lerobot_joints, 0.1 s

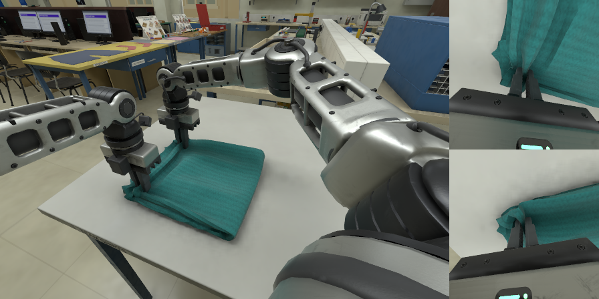R joints 102 39 -115 67 -74 78 87, 555 -300 824, 0 0 -100, -90 -44 0, 7. L joints 96 -17 -104 48 105 -83 0, 473 -131 825, 0 0 -100, -90 -44 0, 9. Torso joints 288. Base. Head -43 37. Camera 103 -59 1175, 58 -54 -60, -68 -73 0
{"right_j1.pos": 102.2, "right_j2.pos": 39.3, "right_j3.pos": -114.8, "right_j4.pos": 66.6, "right_j5.pos": -74.1, "right_j6.pos": 78.4, "right_j7.pos": 87.2, "right_grip.pos": 6, "left_j1.pos": 96.0, "left_j2.pos": -17.0, "left_j3.pos": -103.7, "left_j4.pos": 48.2, "left_j5.pos": 104.6, "left_j6.pos": -82.6, "left_j7.pos": -0.1, "left_grip.pos": 8, "t1.pos": 288.1, "forward.pos": 0.0, "left.pos": 0.0, "turn_left.pos": 0.0, "pan.pos": -43.1, "tilt.pos": 37.1}

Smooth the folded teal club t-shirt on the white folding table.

{"right_j1.pos": 103.3, "right_j2.pos": 39.7, "right_j3.pos": -114.5, "right_j4.pos": 67.0, "right_j5.pos": -73.9, "right_j6.pos": 79.6, "right_j7.pos": 87.3, "right_grip.pos": 4, "left_j1.pos": 97.0, "left_j2.pos": -16.7, "left_j3.pos": -102.8, "left_j4.pos": 48.9, "left_j5.pos": 104.9, "left_j6.pos": -83.5, "left_j7.pos": 0.3, "left_grip.pos": 5, "t1.pos": 288.1, "forward.pos": 0.0, "left.pos": 0.0, "turn_left.pos": 0.0, "pan.pos": -43.1, "tilt.pos": 37.1}
